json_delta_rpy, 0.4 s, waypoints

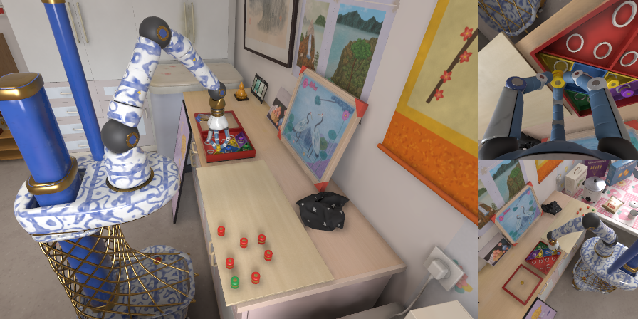R 415 221 78, 0 -4 -100, 86 51 -2, 19, tips 0 -18 146, 15 9 147, -15 8 146. Base. Camera 223 -821 723, 22 79 -56, 97 -25 4

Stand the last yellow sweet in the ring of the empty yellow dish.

{"arm": {"position": {"x": -0.6, "y": 3.8, "z": -1.3}, "rotation": {"roll": 0.4, "pitch": -0.1, "yaw": 0.1}, "grip": 0.03, "thumb": {"thumb_x": 0.0, "thumb_y": 10.1, "thumb_z": -4.1}, "index": {"index_x": -14.0, "index_y": -8.2, "index_z": -7.4}, "middle": {"middle_x": 13.9, "middle_y": -7.2, "middle_z": -7.4}}, "base": {"forward": 0.5, "left": 0.1, "turn_left": 0.0}}
